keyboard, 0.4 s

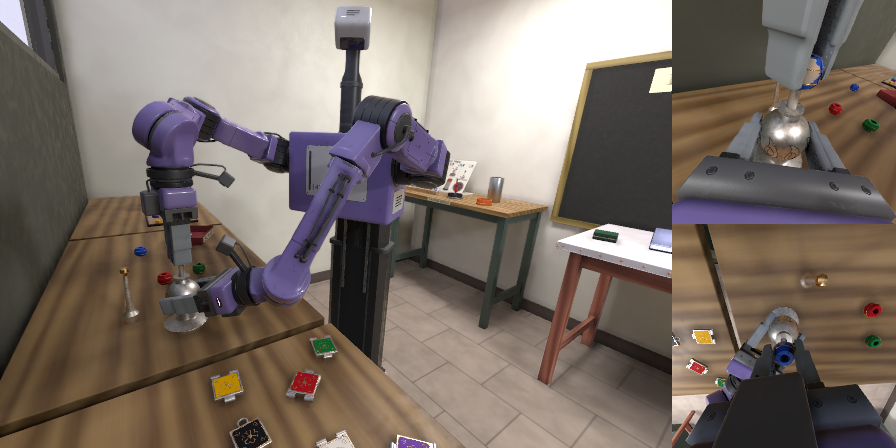R -271 205 507, 0 100 0, -65 0 76, 30. L -275 289 508, -95 26 15, 15 0 99, 59. Base. Camera 343, 1 26 96, 100 -4 0

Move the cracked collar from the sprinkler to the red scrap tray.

R> a25 r17 w58 e11 x8 L> x10
